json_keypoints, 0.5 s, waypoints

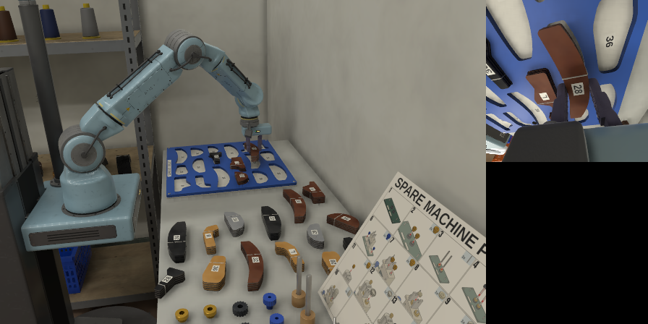R 582 263 844, 0 0 -100, 100 1 0, 30. Base. Camera 350 -1164 1367, 13 92 -37, 99 -15 -3
{"arm": {"points": [582.5, 263.5, 963.8, 557.3, 263.1, 843.9, 607.1, 263.8, 843.8]}, "base": [0.0, 0.0, 0.000]}

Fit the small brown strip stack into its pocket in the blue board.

{"arm": {"points": [582.6, 263.8, 952.3, 562.4, 263.6, 832.3, 602.5, 264.0, 832.3]}}
